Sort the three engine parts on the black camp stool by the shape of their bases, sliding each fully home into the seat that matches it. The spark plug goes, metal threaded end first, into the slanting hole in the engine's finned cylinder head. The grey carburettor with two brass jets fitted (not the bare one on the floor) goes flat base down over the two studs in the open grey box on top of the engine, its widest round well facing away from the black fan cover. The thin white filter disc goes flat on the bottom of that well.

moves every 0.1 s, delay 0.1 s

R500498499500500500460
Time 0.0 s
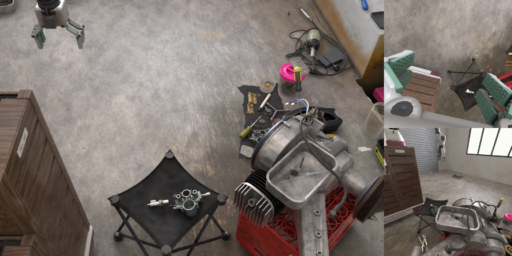C551 R396710509500600500600500500112

R501500497500501500460
R503503494499502500460
R508509488498504501500
R513514482497507501460
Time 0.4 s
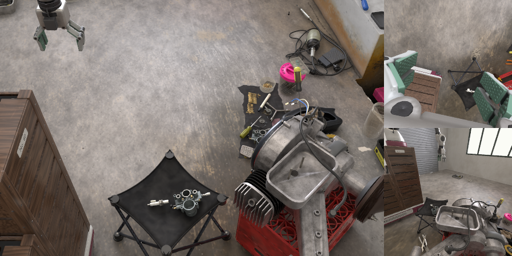C551 R397711507500600499600500498096

R520520475496510501480
R524525469494513501500
R528529465494515502500
R529531463494516502500
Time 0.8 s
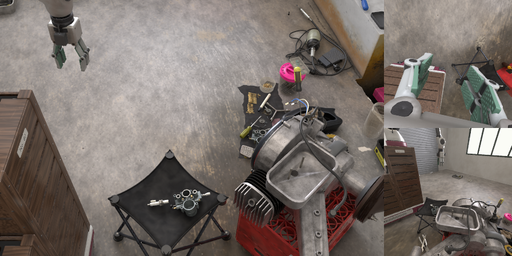C551 R406721497497600492599502483064

R530532462494517502500
R529532461494517501500
R529531461495518501500
R529531462496518501500
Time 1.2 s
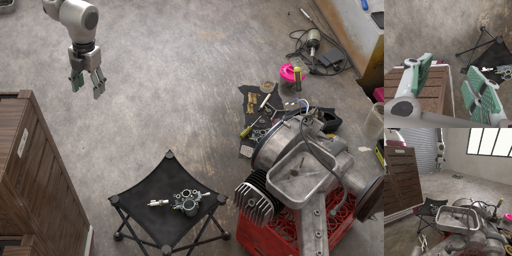C551 R418735481491599486592503460064

R530531462496518501500
R529532462497519501500
R529532462498519500500
R530532462498519500500
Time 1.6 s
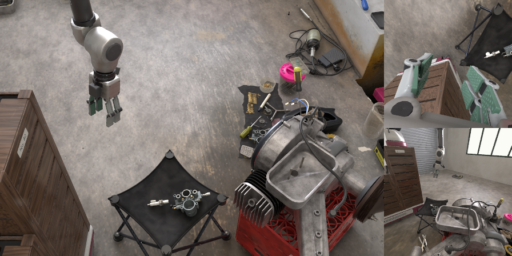C551 R430748466484597484577503437064

R529532463498519499500
R528534465499519499500
R526536467499518499500
R525539468499518499500
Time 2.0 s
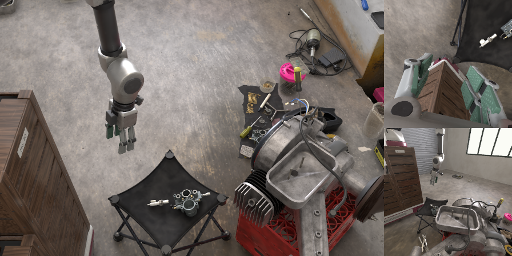C551 R442763451480597487557501418064

R524541470500517498500
R522543472500516497500
R521544474501515497500
R520544475501515497500
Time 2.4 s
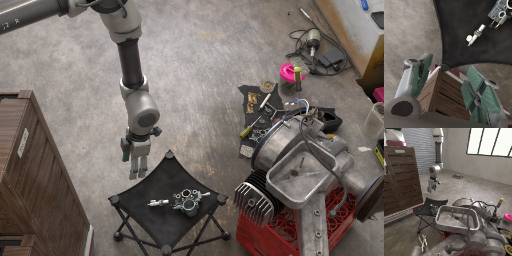C551 R451781439479597492536500407064

R518538477501513497500
R515531481500511497500
R511522487500508497500
R507515491501505497500
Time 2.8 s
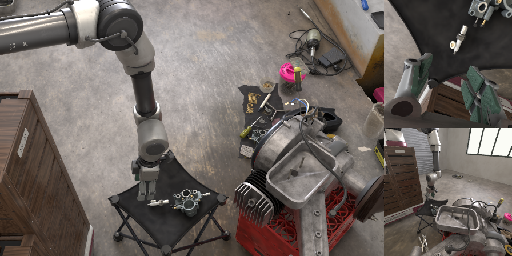C551 R458796431480598496519500402064

R504507495
R501502498500501499500
hold
hold
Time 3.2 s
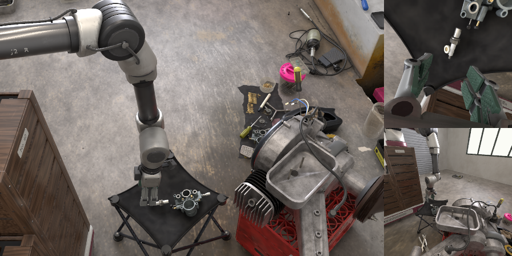C551 R460800429482598497516500401064

hold
R500498500
R500497500
R500496500
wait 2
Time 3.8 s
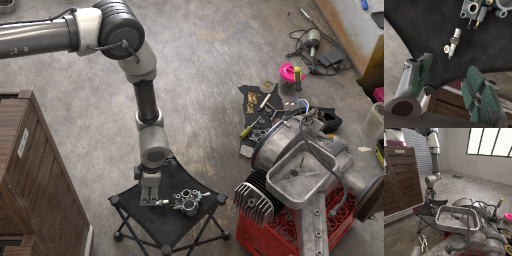C551 R460799429482598497516500401064

R499499499500500500460
R499501499
R499504499
R498509499
R496514499
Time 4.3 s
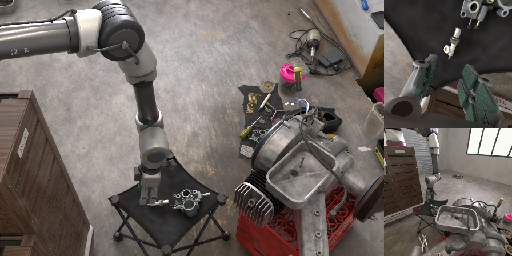C551 R460801429482598497516500401035

R495519498501499500500
R495522498
R495522498500499500500
R496519499
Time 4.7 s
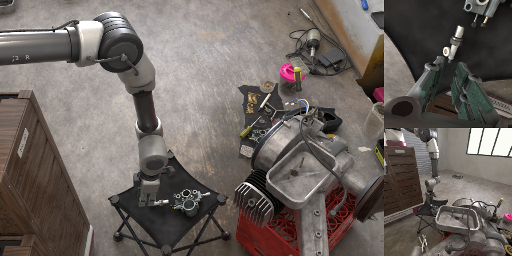C551 R458809428482598497517500401024

R497514499
R498509499
R498505499
R500502500
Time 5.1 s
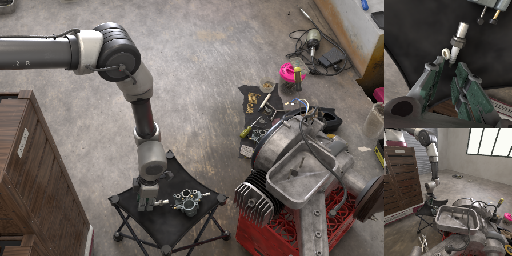C551 R457815428482598497517500401024

hold
hold
hold
hold
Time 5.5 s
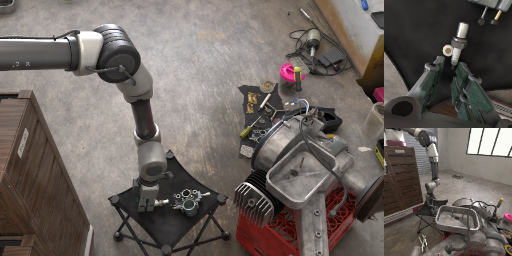C551 R457816428482598497517500401024

R499498500500500500476
hold
hold
hold
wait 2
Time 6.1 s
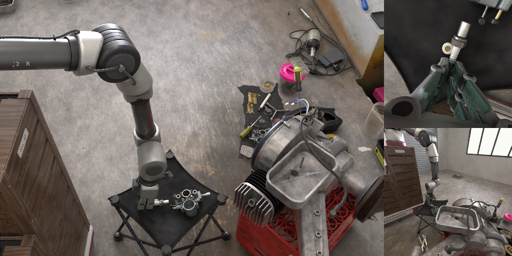C551 R457816428482598497517500401010

hold
hold
R500498500
R499496501
R499492502
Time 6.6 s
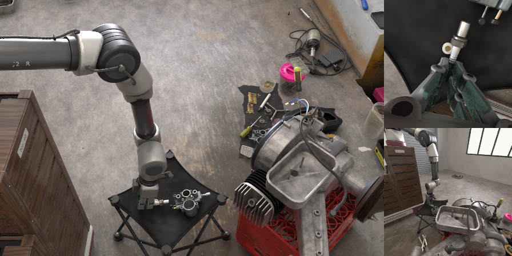C551 R457816428482598497517500401010

R498488503
R498482504
R497476502
R500468498500498501500
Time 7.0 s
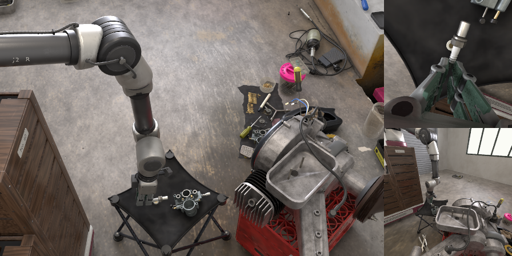C551 R456811430482598497517500401010

R505463493500497502500
R514461487499494504500
R523462481497491505500
R531464476495487505500
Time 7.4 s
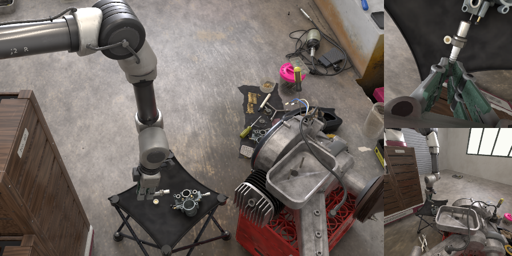C551 R460796426479598495523500403010

R537465474494485505500
R539466473492483504500
R538467473490483503500
R537469474488483502500
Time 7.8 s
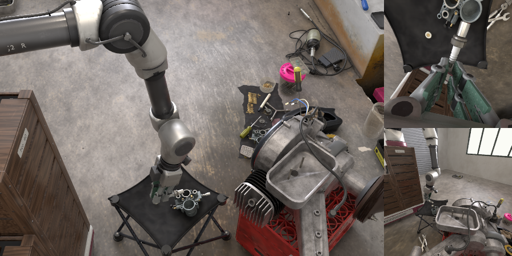C551 R474783416474595482543495410010

R536470475487483501500
R535471476487483501500
R533472477486484500500
R533473478486485499500
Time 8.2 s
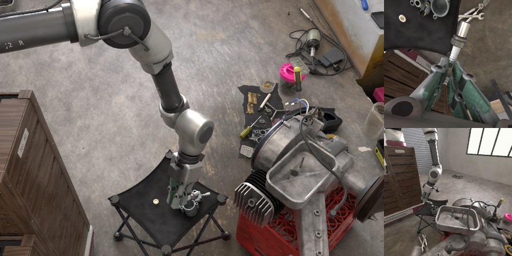C551 R488771405478590461563482424010

R533474480485485498500
R534478481485485497500
R536481483485485496500
R538484485485485495500
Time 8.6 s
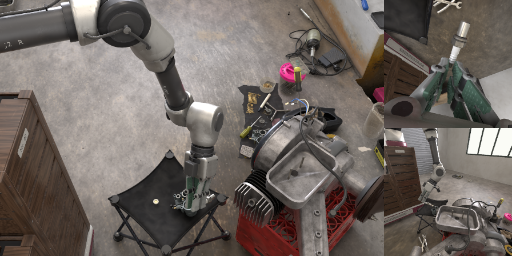C551 R504761396492579439577466446010

R539486488485486494500
R537491491487488494500
R535496494489490494500
R528501497492492496500
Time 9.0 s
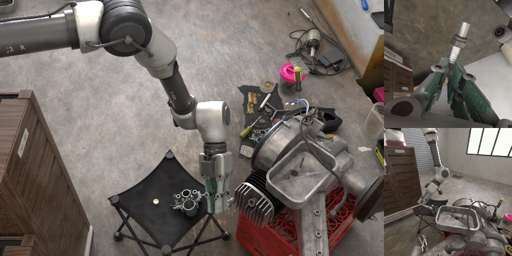C551 R517757393506567426581454465010

R521505501495495497500
R513506503498497498500
R508506504
hold
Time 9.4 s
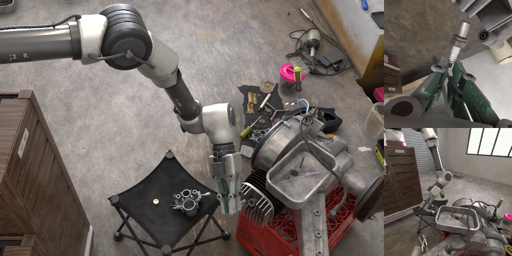C551 R525759393513562423582449472010

hold
hold
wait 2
R499499499
hold
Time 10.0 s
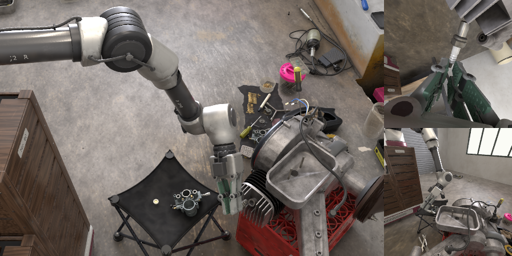C551 R526760394513563423582449473010

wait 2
R500499500
R502500500500500499500
R504502501
R506503501501500499500
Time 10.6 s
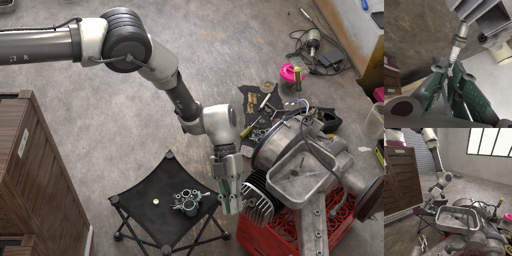C551 R526761394513562423581449473010

R507503502501501499500
R506503501
R504503501500500499500
R503502500
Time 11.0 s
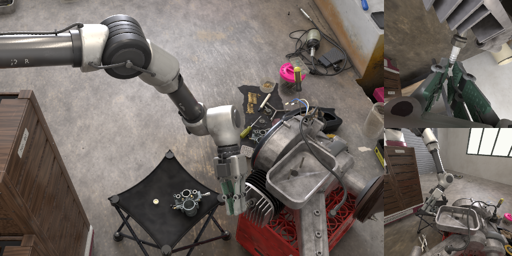C551 R529763394513563423581448471010

R502501500
R501501499
R500501499
R500500500
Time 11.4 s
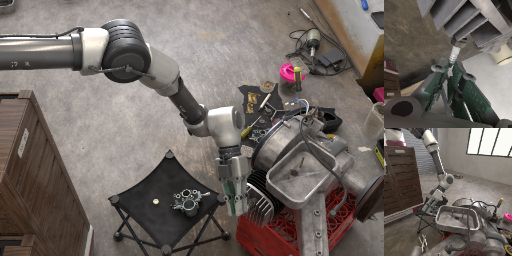C551 R530764395514563423581448472010

R500499500
R500499500
hold
hold
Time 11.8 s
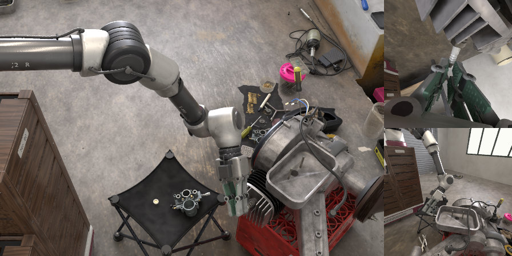C551 R530765395514563423580448472010

R499498500
R499497501
R499496503
R500496504500500500500
R500496505
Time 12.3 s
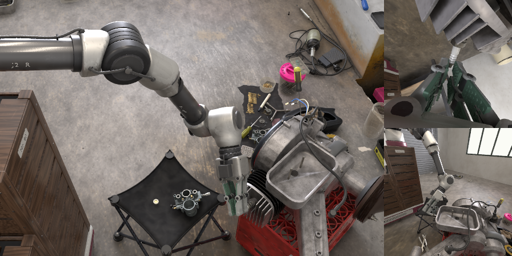C551 R530764395513563423580448471010

R500496505499500500500
R501497506
R502499507500500500500
R503501506
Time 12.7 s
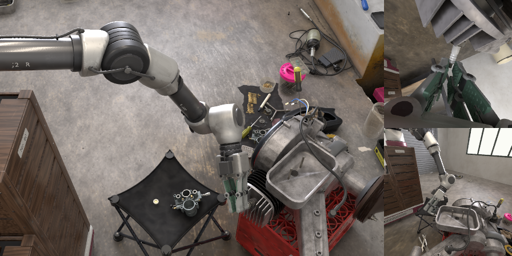C551 R530764397513562422580448472010

R503501505
R502500503
hold
hold
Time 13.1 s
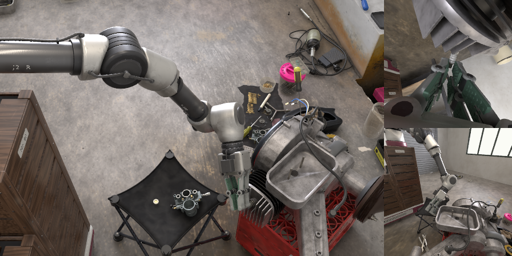C551 R532765399512561422580448472010

R500498500501500500510
R500498500501500500508
hold
hold
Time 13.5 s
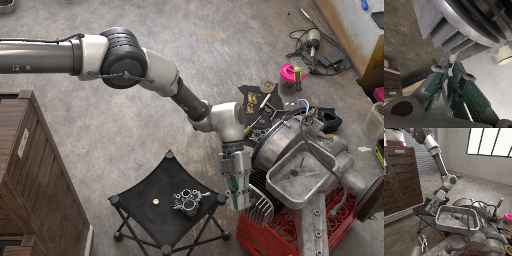C551 R532765399512562422580448471010

hold
hold
hold
R499497500
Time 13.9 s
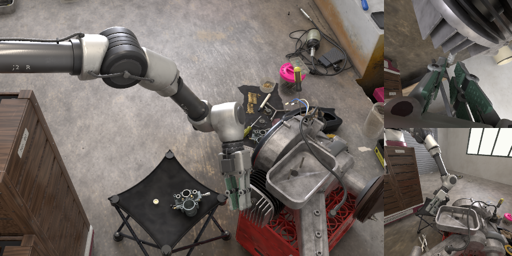C551 R532765400512562423580448471018

R497495501
R495491502
R493487501
R491483501
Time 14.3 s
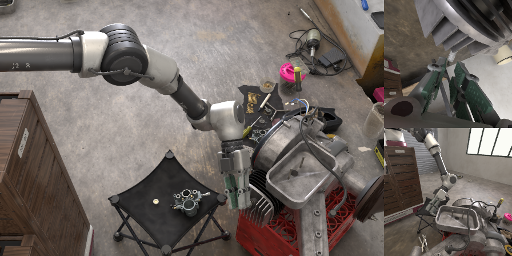C551 R531764400513562423580448471018

R489482500500500500500
R491485500
R493489499
hold
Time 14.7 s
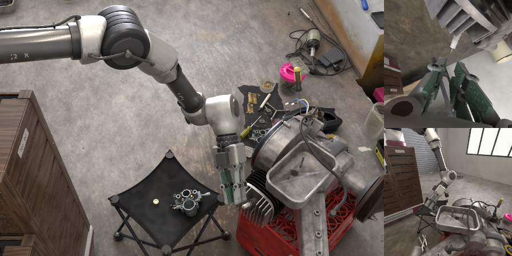C551 R528758400513562423580448472018

R498496499
hold
hold
R498498499501501500540
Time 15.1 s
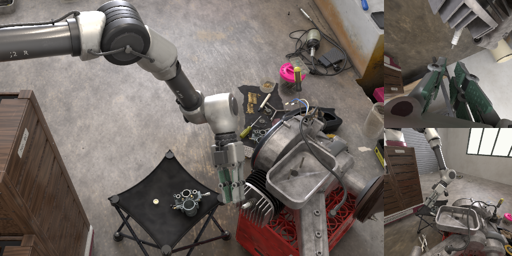C551 R527756400513562423580448472018

R497499499502502500540
R495499499505503501540
R493500500507504501540
R490500500509506501540
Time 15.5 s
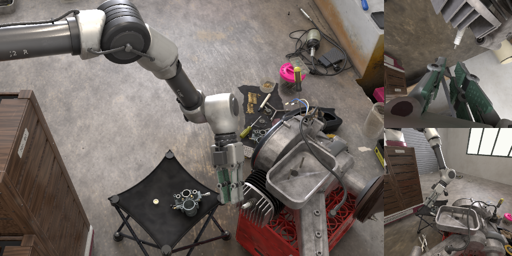C551 R525757400509567426580450465036

R487501499511507502540
R485500499514509502539
R482501499515510501500
R482501500516511500500
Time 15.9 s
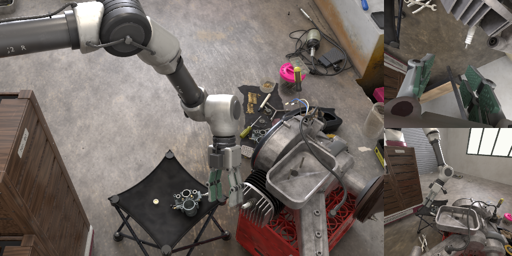C551 R520758400501577436576458451058

R482501499516512500500
R481501499516513500500
R481502500516513499500
R482502500516514498500
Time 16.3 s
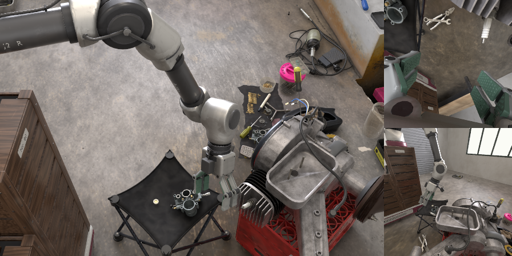C551 R513759401493589455566470431098

R482502500515514497500
R483503502514514496500
R484506503513514495500
R486508506513515494500
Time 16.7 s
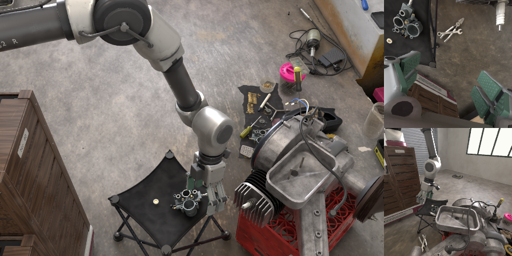C551 R506761401491597476549483415098

R487510507512515493500
R489512509511514492500
R490513511510514491500
R491515513509515490500
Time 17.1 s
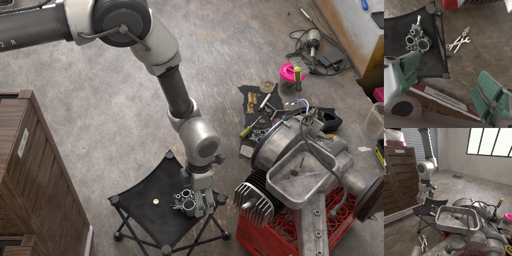C551 R501766405498600493529493405098

R491516515509515489500
R490518516508514489500
R490518515507514488500
R491519515505514487500
